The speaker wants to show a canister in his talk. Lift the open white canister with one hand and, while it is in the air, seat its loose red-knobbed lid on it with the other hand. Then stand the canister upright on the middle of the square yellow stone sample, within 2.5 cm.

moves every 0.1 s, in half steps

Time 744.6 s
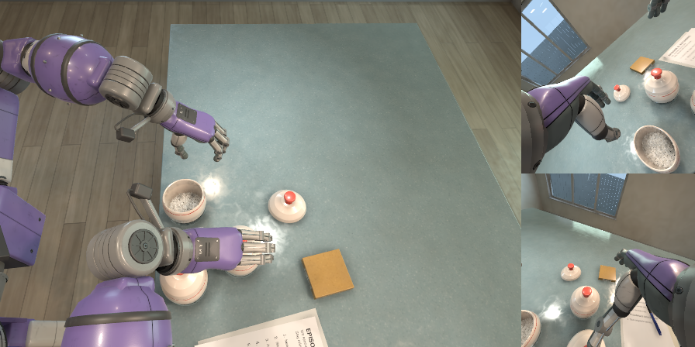C559 R492654302502594534600497502096t515464606i521630607m504630608r487631605e466623210 L479661352502600503400502499054t515486624i521418626m504417625r488417622e383623374

R501538583533506498500 L614530493502508497500
R497536578533506498500 L612528492503508495500i500498500
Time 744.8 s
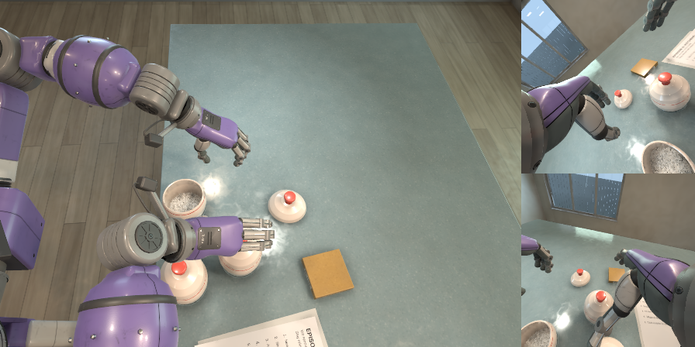C559 R493658311503589545600497500096t515464606i521630607m504630608r487631605e468627214 L491665352502600504400502502054t515487624i521418625m504417625r488417622e393618370

R485538572533506498500 L613526491503510495500
R473542567534506499500 L615528492503510495500
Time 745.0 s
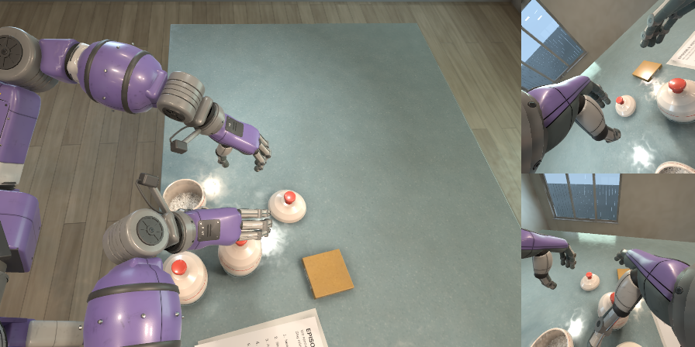C559 R491661319505584555600496497096t515464606i521630607m504630608r487631605e468631218 L502667351503600505400503505056t515489624i521418625m504417625r488417622e404615367

R459546559534508499500 L614530493503510495500
R445548552534508499500 L607532493503508495500
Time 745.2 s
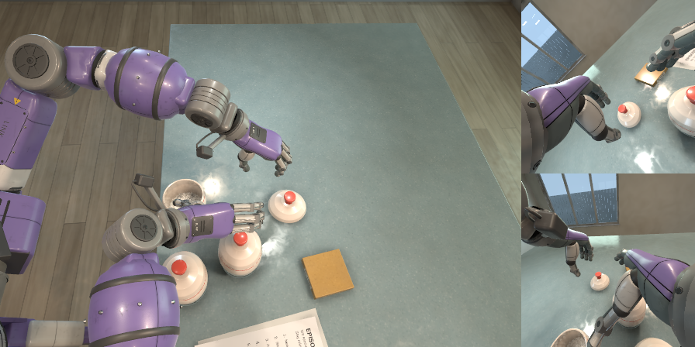C559 R489664324506578562600497495096t515464606i521630607m504630608r487631605e469635222 L511670350504600505400503508056t515489624i521418625m504417625r488417622e415616363

R433546544532506500500 L588538495503506495500
R430548539532506500500 L571548496503506495500
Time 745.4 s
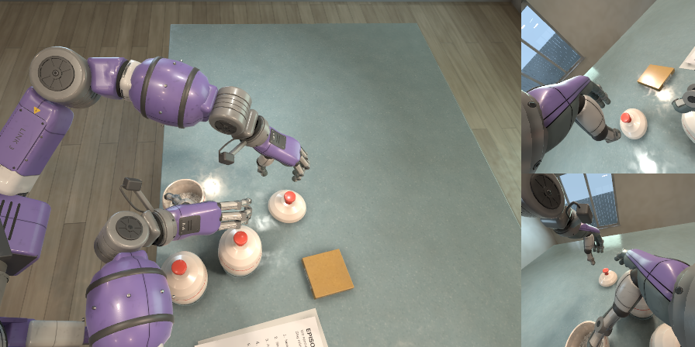C559 R481670331508569572600497492096t515464606i521630607m504630608r487631605e469640225 L523674349505600506401504511056t515489624i521418625m504417625r488417622e424619359

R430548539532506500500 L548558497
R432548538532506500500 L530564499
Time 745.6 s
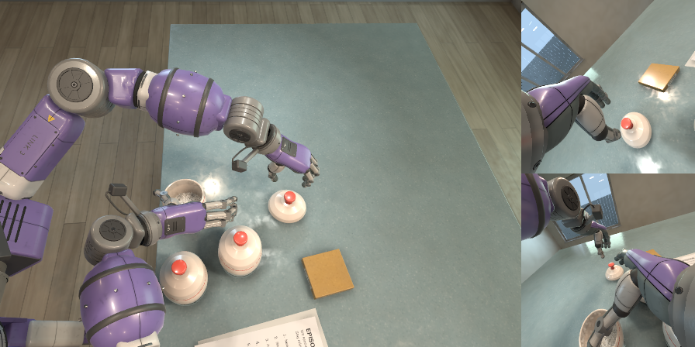C559 R476673334509562578599498490096t515464606i521630607m504630608r487631605e469646230 L528679349506600507401505513056t515489624i521418625m504417625r488417622e429622358

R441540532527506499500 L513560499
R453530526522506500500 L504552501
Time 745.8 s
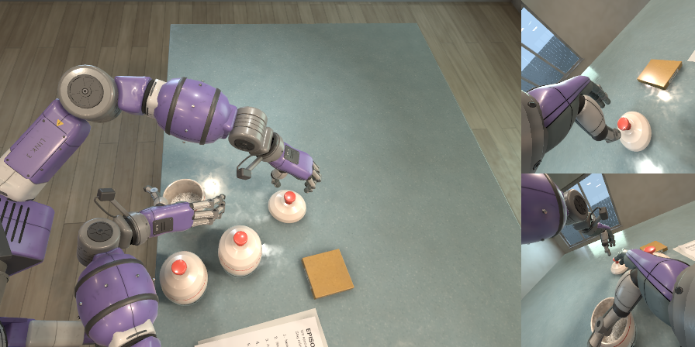C559 R469678338511553584599499488096t515464606i521630607m504630608r487631605e468651234 L530685349506600507401505513056t515489624i521418625m504417625r488417622e431625357

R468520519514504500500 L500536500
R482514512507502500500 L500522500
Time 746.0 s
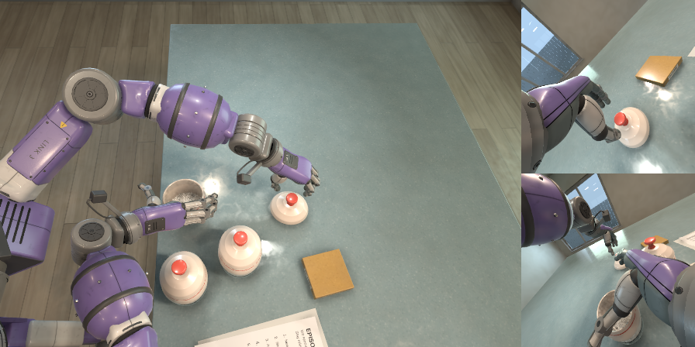C559 R464681341513547587599500485096t515464606i521630607m504630608r487631605e467654238 L531691349507600507401506513056t515489624i521418625m504417625r488417622e432626357

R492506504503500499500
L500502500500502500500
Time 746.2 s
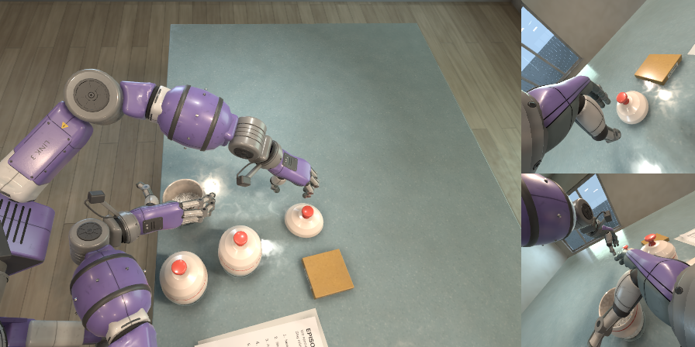C559 R463681342513546588599500485096t515464606i521630607m504630608r487631605e466655239 L531692349507600507401506513056t515489624i521418625m504417625r488417622e432626357

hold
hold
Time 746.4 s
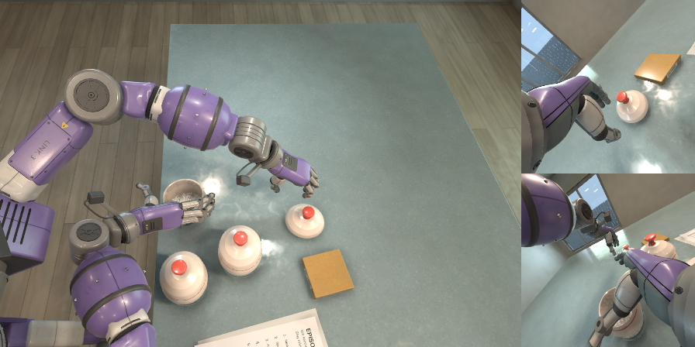C559 R463681342513546588599500485096t515464606i521630607m504630608r487631605e466655238 L531692349507600507401506514056t515489624i521418625m504417625r488417622e432627358

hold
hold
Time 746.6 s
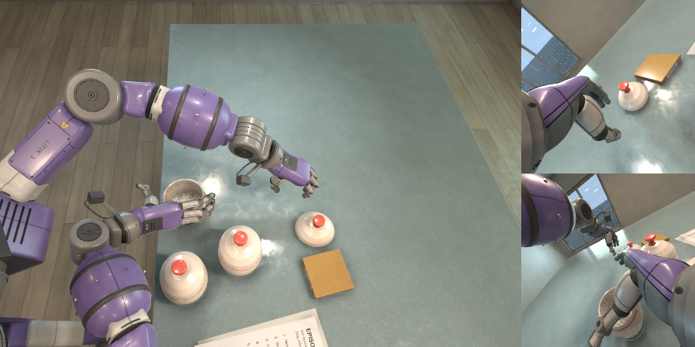C559 R463681342513546588599500485096t515464606i521630607m504630608r487631605e466655238 L531692349507600507401506514056t515489624i521418625m504417625r488417622e432627358

L506500495500498500500
L514502487
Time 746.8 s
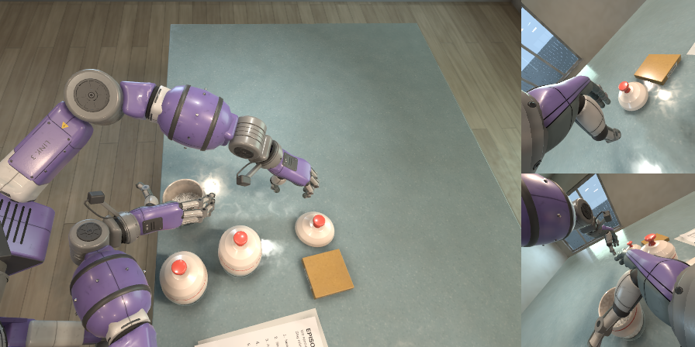C559 R463681342513546588599500485096t515464606i521630607m504630608r487631605e466655238 L531692349507600507401506513056t515489624i521418625m504417625r488417622e432627357

L525504478500496500500
L535504471500496500500e534512475
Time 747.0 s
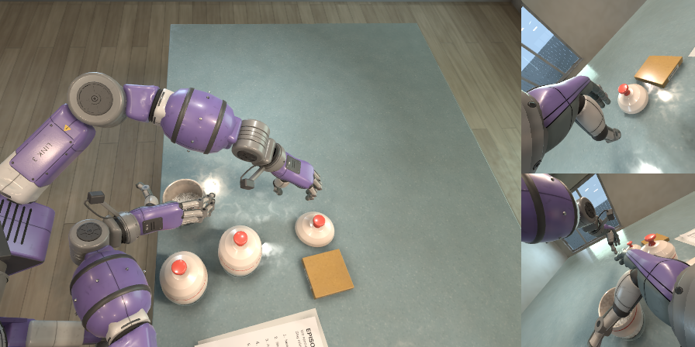C559 R463681342513546588599500485096t515464606i521630607m504630608r487631605e466655238 L533693347507600507401506512056t515489624i521418625m504417625r488417622e435627355

L540504467500494500500e537520474
L540504467e537524474
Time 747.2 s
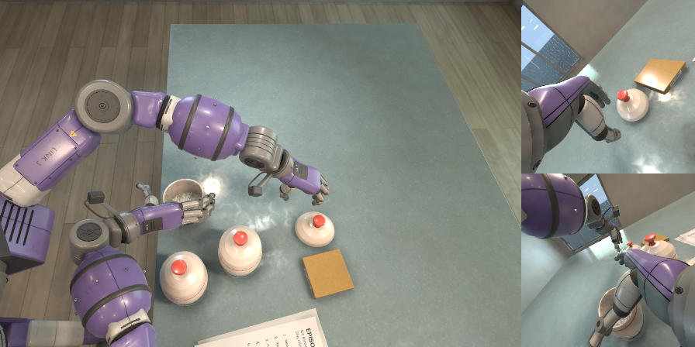C559 R463681342513546588599500485096t515464606i521630607m504630608r487631605e466655238 L536693344506600507401506511056t515489624i521418625m504417625r488417622e439629353

L531504476500496500500e528518478
L521504483e516512484
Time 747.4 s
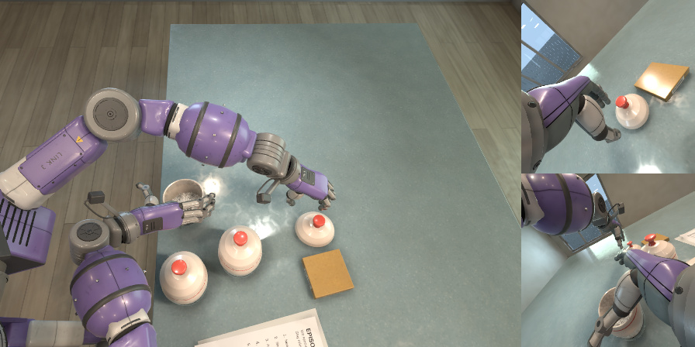C559 R463681342513546588599500485096t515464606i521630607m504630608r487631605e466655238 L541693341506600507401505509056t515489624i521418625m504417625r488417622e442631350

L510502492499498497500e508508496
L504500498
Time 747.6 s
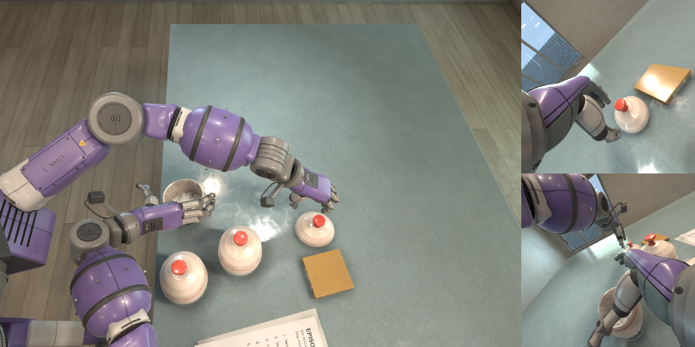C559 R463681342513546588599500485096t515464606i521630607m504630608r487631605e466655238 L542694340506600507400505508056t515489624i521418625m504417625r488417622e443632349

hold
hold
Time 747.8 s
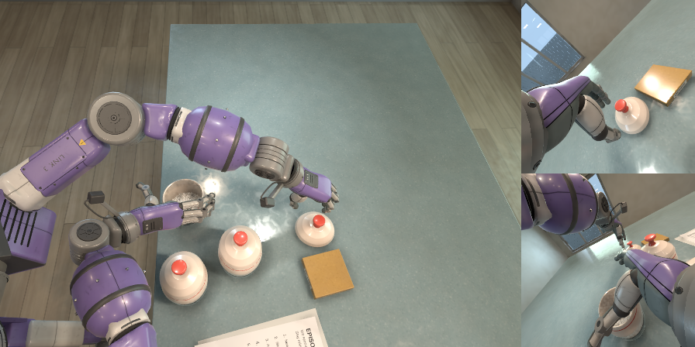C559 R463681342513546588599500485096t515464606i521630607m504630608r487631605e466655238 L542694339507600507401506508056t515489624i521418625m504417625r488417622e443632349

R504498498 L501500498499502497500
R511498495 L505498496499506494500e496510509
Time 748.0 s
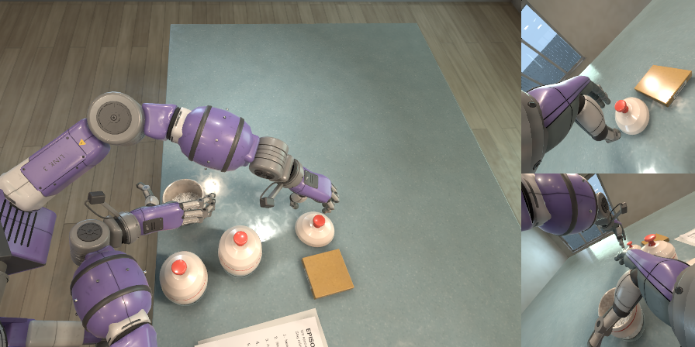C559 R463681341513546588599500485096t515464606i521630607m504630608r487631605e466655238 L542694339508599507401507508056t515489624i521418625m504417625r488417622e443632350

R518494491 L510498492498512489500
R525494488 L515500486497518483500e494528520
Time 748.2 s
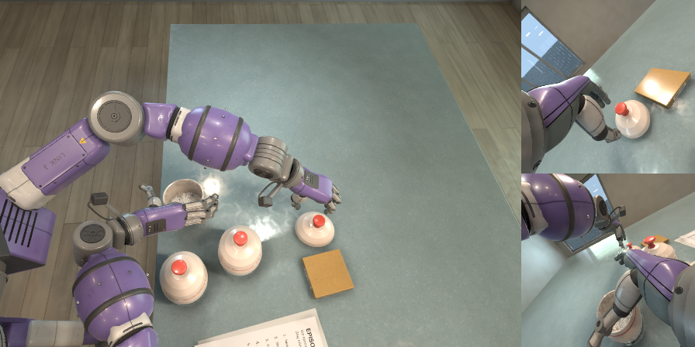C559 R465681341513546588599500485096t515464606i521630607m504630608r487631605e467655237 L543693339511599506401510512056t515489624i521418625m504417625r488417622e442633351

R529490486 L517500482496522478500
R529490486 L519500484494522477500
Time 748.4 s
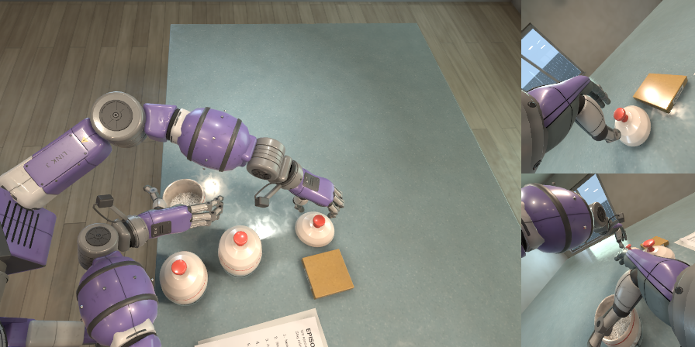C559 R469680339513546588599500485096t515464606i521630607m504630608r487631605e468654234 L546693336521598503404520521056t515489624i521418625m504417625r488417622e441637353

R529488486 L517498485494522477500
R527490485 L517500485495520479500
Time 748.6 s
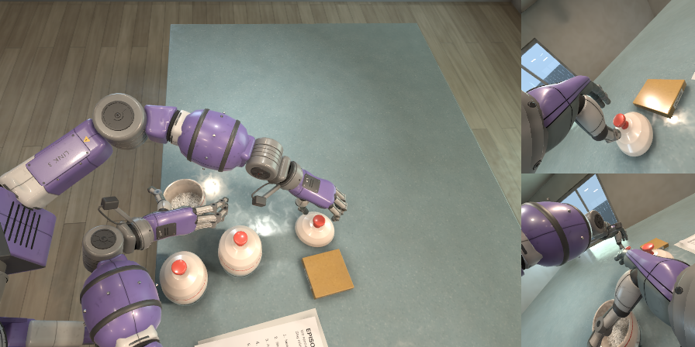C559 R472679337513546588599500485096t515464606i521630607m504630608r487631605e469653232 L548693335529596499408528528056t515489624i521418625m504417625r488417622e441640355

R522492489 L514500490497514483500
R515496493 L509500494498510489500
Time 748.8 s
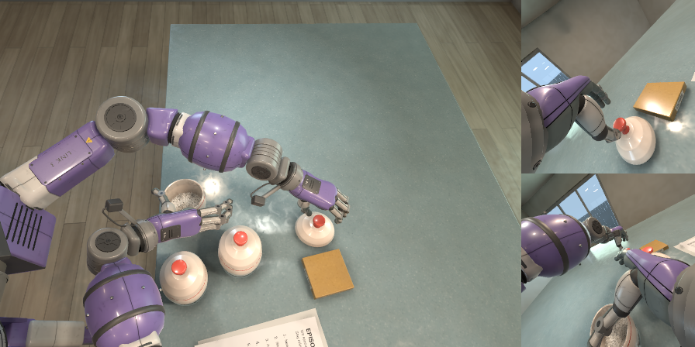C559 R474678336513546588599500485096t515464606i521630607m504630608r487631605e470653230 L550693333534594497411533532056t515489624i521418625m504417625r488417622e440643356

hold
hold
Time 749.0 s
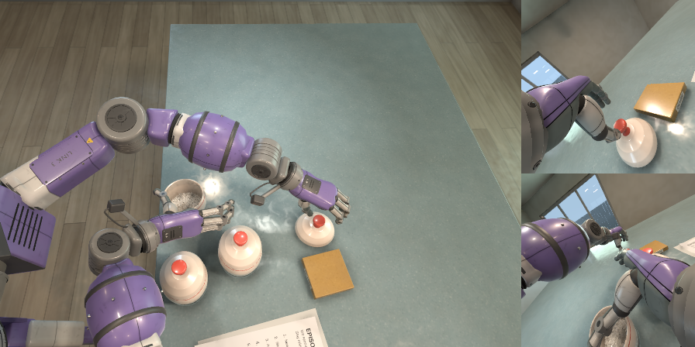C559 R474678336513546588599500485096t515464606i521630607m504630608r487631605e470653229 L550693333535594496412534533056t515489624i521418625m504417625r488417622e440645356

R500500500 L501500498
hold
Lt500497500i500503500m500503500r500503500
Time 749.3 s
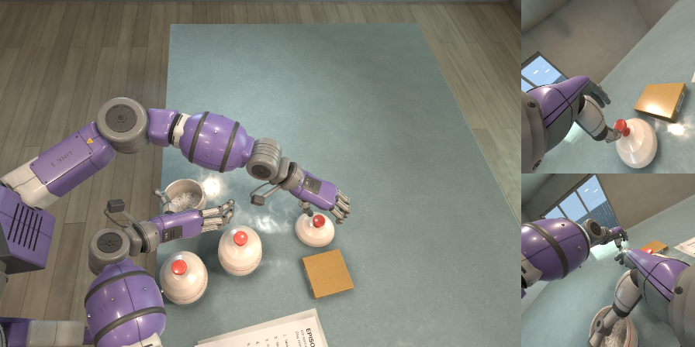C559 R474678336513546588599500485096t515464606i521630607m504630608r487631605e470653229 L550693333535594496412534533056t515489624i521418625m504417625r488417622e440645356

L500506500t500495500i500505500m500505500r500505500
L500514500498500499500t500495500r500505500
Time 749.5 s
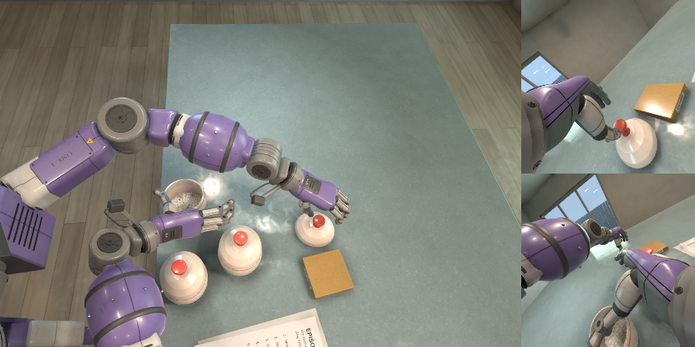C559 R474678336513546588599500485096t515464606i521630607m504630608r487631605e470653229 L550693333535594496412534533054t515488624i521419625m504419625r488418622e440645356

L500526500t500499500i500501500m499500500r500504500
L500536500t500489499i500506500m500503500
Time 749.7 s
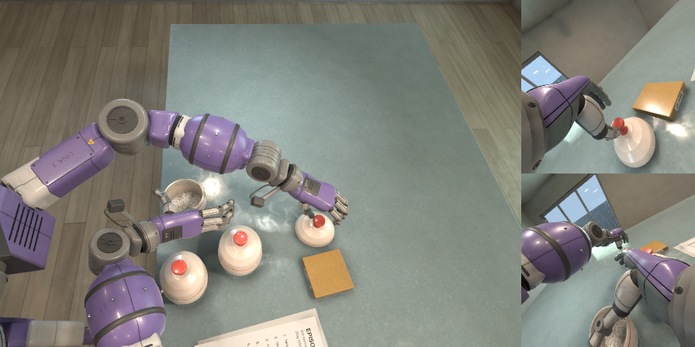C559 R474678336513546588599500485096t515464606i521630607m504630608r487631605e470653229 L550696333535593495412535533048t515485624i521422625m504422625r488422622e440646356

L500540500t500499500i500502500m500502500
L500540500t500494499i500503500r500504500
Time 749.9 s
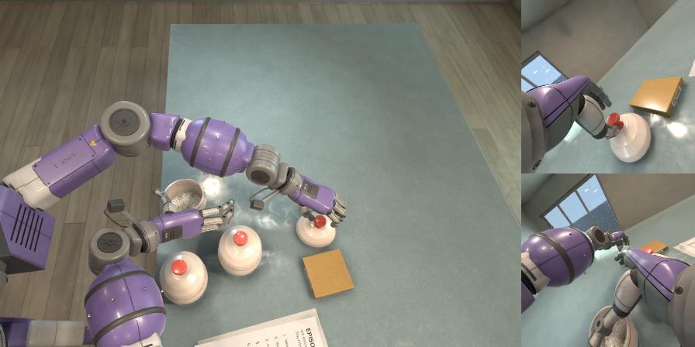C559 R474678336513546588599500485096t515464606i521630607m504630608r487631605e470653229 L550700333535593495412535533041t515480624i521425625m504423625r488423622e441648356

L502532501t500503500i500499500r500501500
L502522501
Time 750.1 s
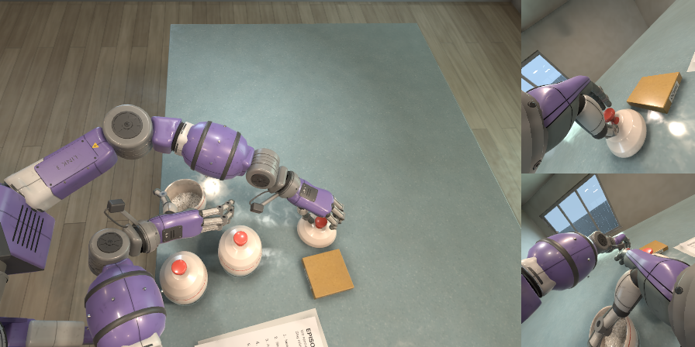C559 R474678336513546588599500485096t515464606i521630607m504630608r487631605e470653229 L550702333535593495412535533040t515479623i521425625m504424625r488425622e441650356

Lt500504501r500498500
Lt500498501i500505500m500505500r500506500
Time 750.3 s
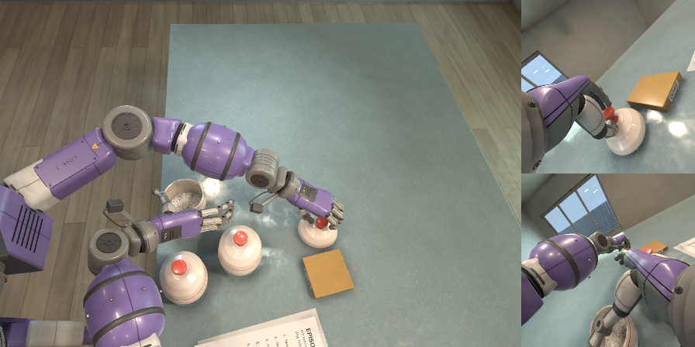C559 R474678336513546588599500485096t515464606i521630607m504630608r487631605e470653229 L550703333536593495412535533040t515479623i521424625m504424625r488424622e441650356

L503514499t500492501i500511500m500511500r500512500
Lt500490500i500511500m500512500r500512500
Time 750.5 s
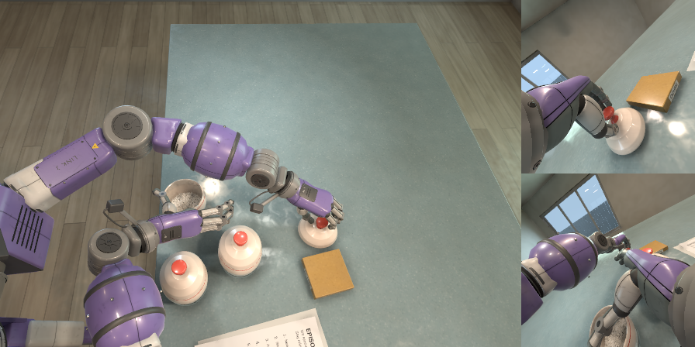C559 R474678336513546588599500485096t515464606i521630607m504630608r487631605e470653229 L550703333535593495412535533034t515478624i521428625m504428625r488430622e441650356

Lt500490500i500502500m500512500r500511500
Lt500488500i500498500m500499500r500506500
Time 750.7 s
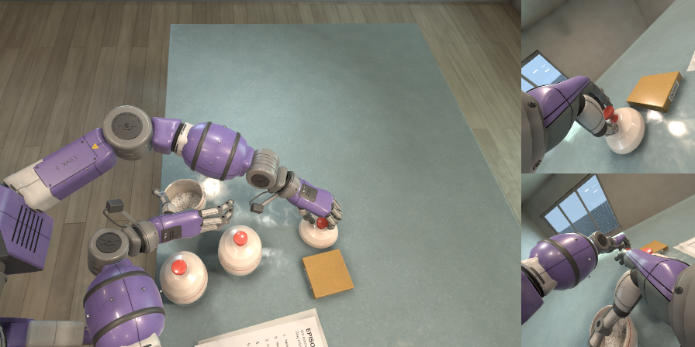C559 R474678336513546588599500485096t515464606i521630607m504630608r487631605e470653229 L550702333535593495412535533032t515478625i521430626m504432626r488437622e441650356

Lt501491498i500507498m500503498r500501500
Lt502475492i499518496m501508496
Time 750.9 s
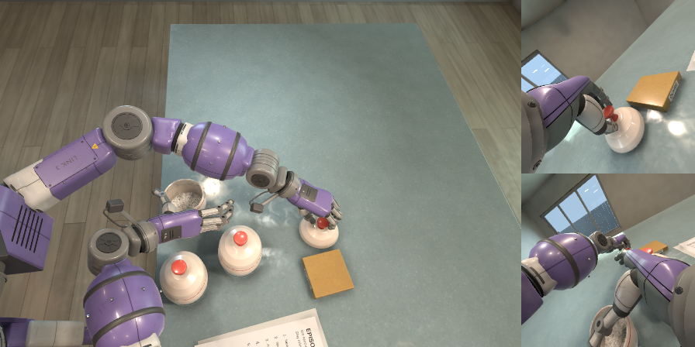C559 R474678336513546588599500485096t515464606i521630607m504630608r487631605e470653229 L550703333535594495412534533031t515475625i521427626m503430626r488439622e441650356

Lt505462482i499528491m501515494
Lt506460480i499529490m501516494
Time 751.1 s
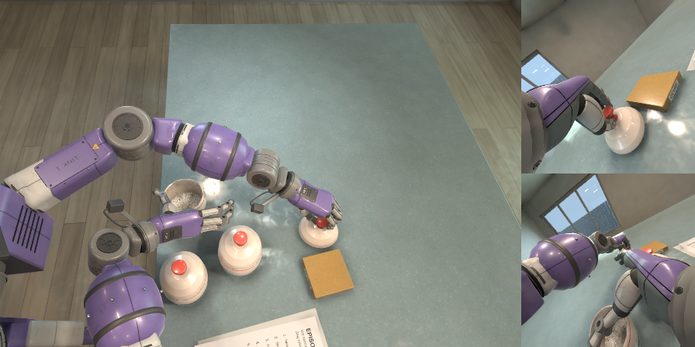C559 R474678336513546588599500485096t515464606i521630607m504630608r487631605e470653229 L550704333535594495412534533014t515464622i521434625m504435625r488438622e442651356

L500506500t505469484i499526490m500513495r500501500
Lr500503500
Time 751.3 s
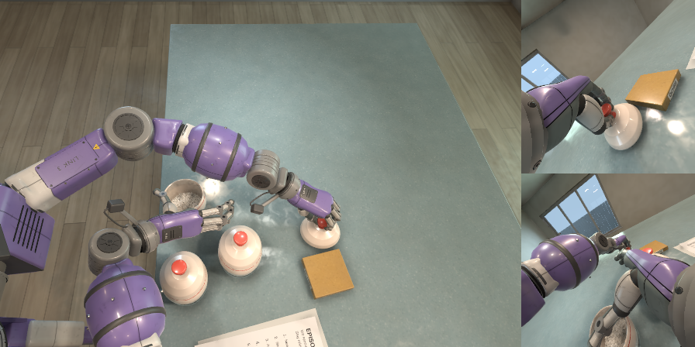C559 R474678336513546588599500485096t515464606i521630607m504630608r487631605e470653229 L550704333535594495412534533009t515460620i523436625m504438624r488438622e442651356

Lt505475488i496523491m501511496r500504500
hold
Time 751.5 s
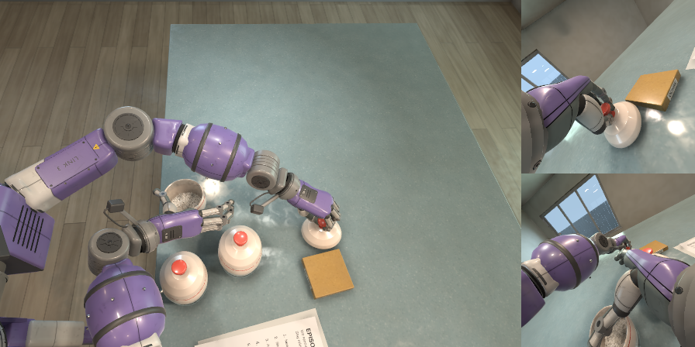C559 R474678336513546588599500485096t515464606i521630607m504630608r487631605e470653229 L550704333535594495412534533004t514458619i524439624m503439624r488440622e442651356

L500500500
L500492500498500499500
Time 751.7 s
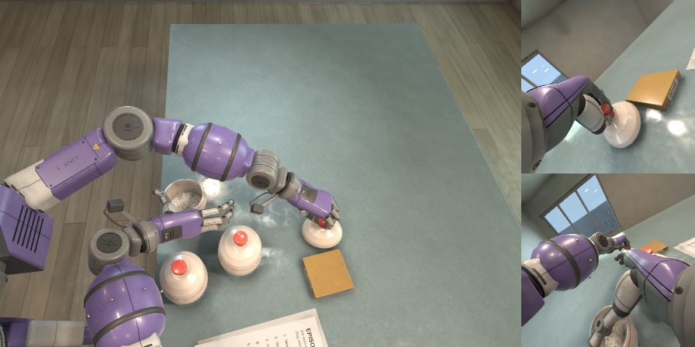C559 R474678336513546588599500485096t515464606i521630607m504630608r487631605e470653229 L550704333535594495412534533005t513459620i521438624m503439624r488442622e441650356

L500474500t508474487
R503498499 L501448498
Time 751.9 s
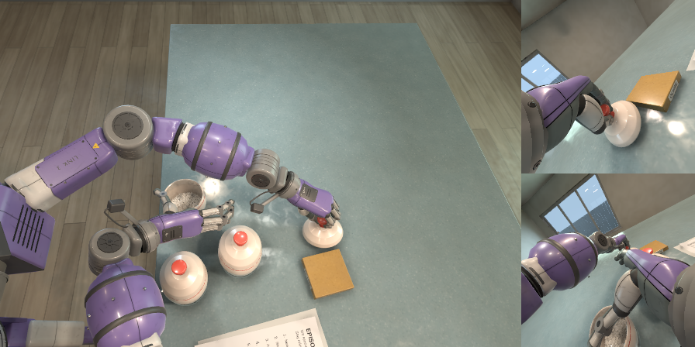C559 R474678336513546588599500485096t515464606i521630607m504630608r487631605e470653229 L550703333535594495412534533006t513460620i520439624m504440624r488442622e441650356

R504490501 L501418503t506476488i501520492m501509496
R510482500 L498400503t505477489m501508496
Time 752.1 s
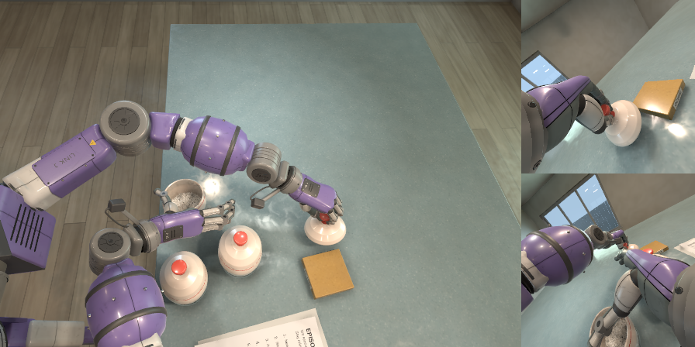C559 R475677336513546588599500485096t515464606i521630607m504630608r487631605e470652229 L550697333535594495412535533006t515460621i519438624m504440624r488442622e440646357

R516474501 L492398512t505476488
R522464500 L484408520t506472485i497521491m500510495
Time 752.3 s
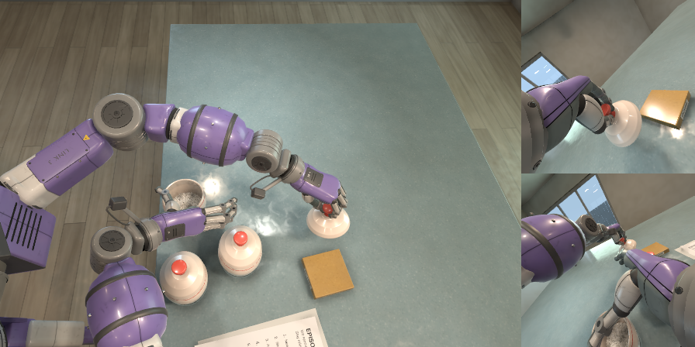C559 R476675336513546588599500485096t515464606i521630607m504630608r487631605e470651228 L550684334535593495412535532005t515460621i524440624m504440624r488442622e439642357

R523460501 L470426540
R519464504 L458450558t507470484i496523491m500513495r500503500
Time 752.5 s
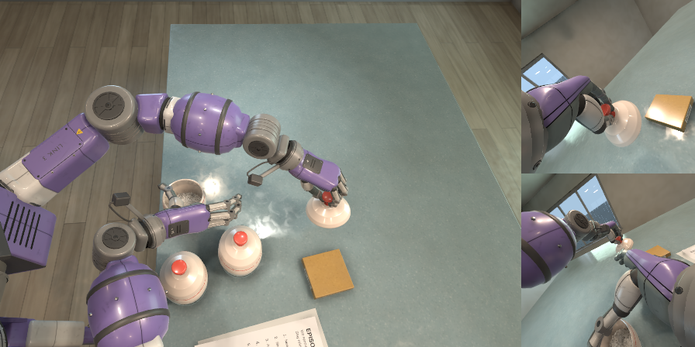C559 R479670336513546588599500485096t515464606i521630607m504630608r487631605e470649227 L547676338535593495412535533005t514460621i523440624m504440624r488442622e436639359

R508476506 L446472575
R498490506 L435488587
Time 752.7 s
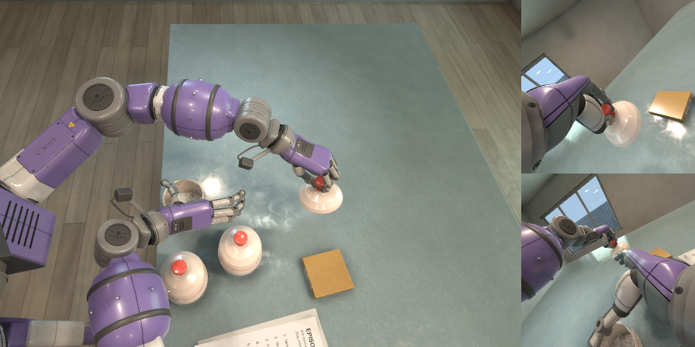C559 R480668337513546588599500485096t515464606i521630607m504630608r487631605e470647227 L543673343535593495412535532004t514460621i523440624m503441624r488443622e430638364

R484508509 L431498593t506472486i497522491m502510495
R473524511 L428502598t506475488i497520492m501509496
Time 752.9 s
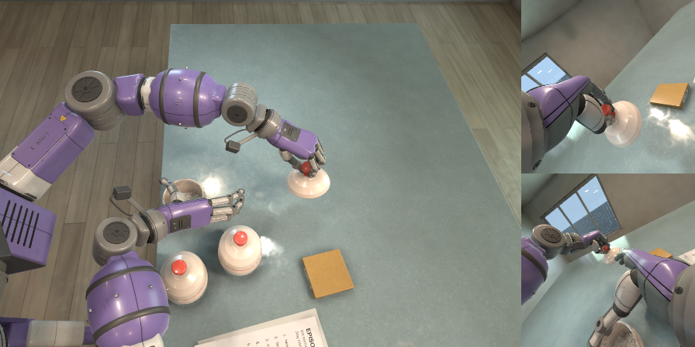C559 R479667337513546588599500485096t515464606i521630607m504630608r487631605e470647228 L536672352535593495412535532004t515461621i523440624m503442625r488445622e423640369

R463534511 L430502595t505478490i497518493m501508496
R460538512 L429500597t505480492i497517494
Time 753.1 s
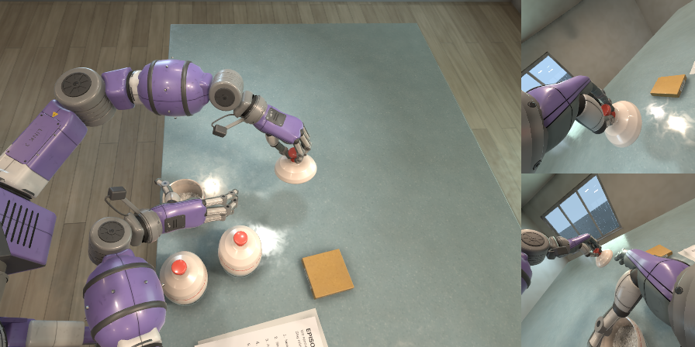C559 R475671339513546588599500485096t515464606i521630607m504630608r487631605e469649231 L527673364536593495412535533005t515461621i523440625m503442625r488445622e416642372

R460538512 L430500595t505481493i497516494m501507497
R460538512 L429500592t505482493i498516494
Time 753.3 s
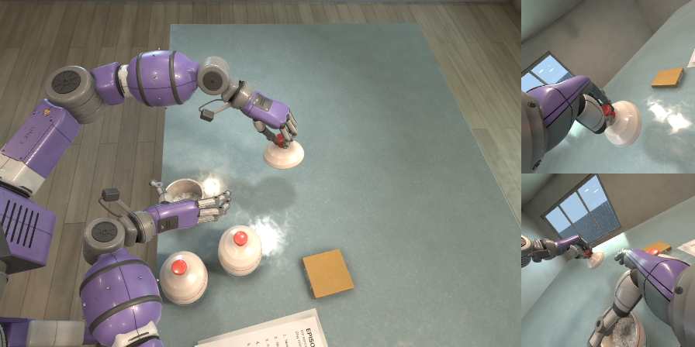C559 R472674340513546588599500485096t515464606i521630607m504630608r487631605e468652233 L522672372536593495412535533006t515461621i522440625m503442625r488445622e410644375

R466534511 L438502583i498515494m501506497
R473530508502500501500 L450500570t504483494i499515495
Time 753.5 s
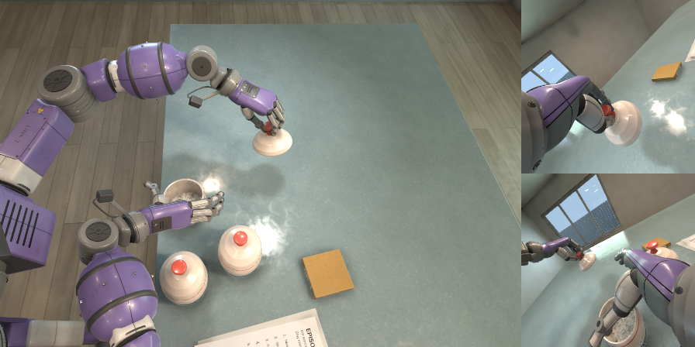C559 R468679341513546588599500485096t515464606i521630607m504630608r487631605e467654236 L513673383536593495412535533006t515462622i521440625m504442625r488445622e406646377

R478522507 L461500553t504482493
R486514503 L475500533t504481492i499516494
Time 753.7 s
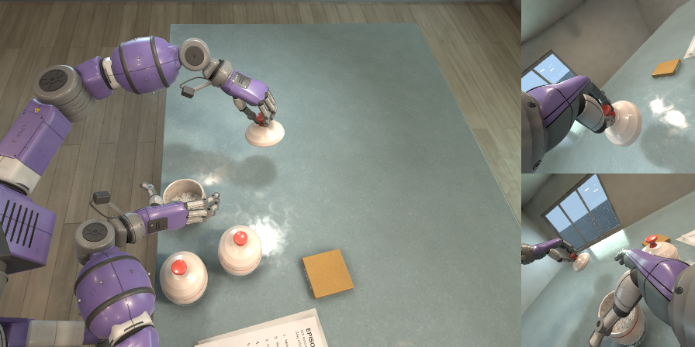C559 R465681342513545588599500485096t515464606i521630607m504630608r487631605e467655237 L509673389535593495412535533006t515462622i522440625m504442625r488445622e403647378

R492508502e497514508 L486500517
L495498507
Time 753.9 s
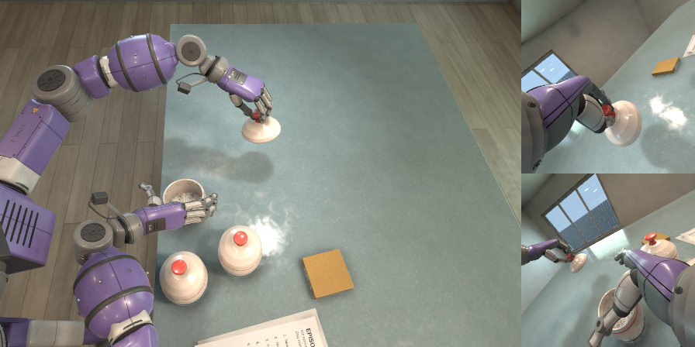C559 R464682342513545588599500485096t515464606i521630607m504630608r487631605e467656238 L507673391536593495412535533006t515462622i522440625m504442625r488445622e402647378

hold
hold
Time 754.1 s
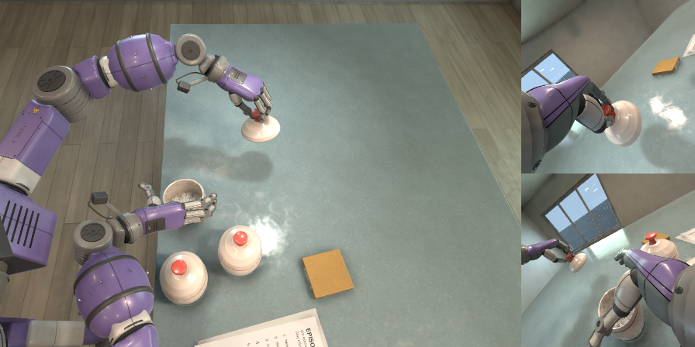C559 R464682342513545588599500485096t515464606i521630607m504630608r487631605e467657238 L507673392535593495412535533006t515462622i522440625m504442625r488445622e403647378

hold
R500508500t500505505i500495505m500494505r500493505
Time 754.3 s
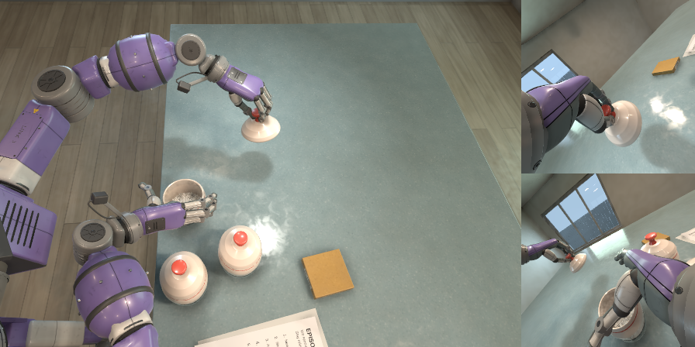C559 R464682342513545588599500485096t515464607i521629607m504630608r487631605e467657238 L507673392535593495412535533006t515462622i522440625m504442625r488445622e403647378

R500518500t500511509i500489509m500489509r500488509
R501534503t500508507i500498501m500499500r500494504
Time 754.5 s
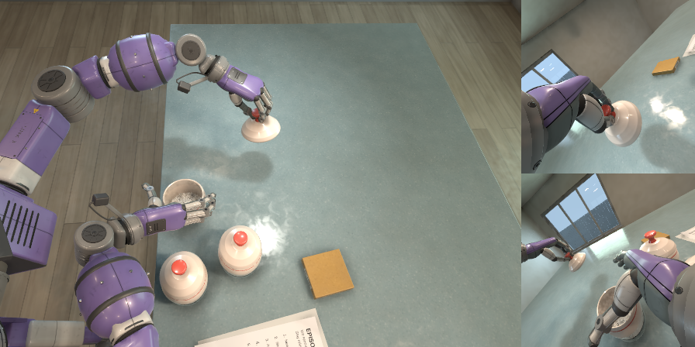C559 R464684342513545588599500485096t515471613i521623613m504623615r487623611e467658238 L507673391535593495412535533006t515462622i522440625m504442625r488445622e403647378

R499546504t500513507i500493503m500497500r500496503e494500513
R498556506t500498499i500496503m500496503r500498502e493482514
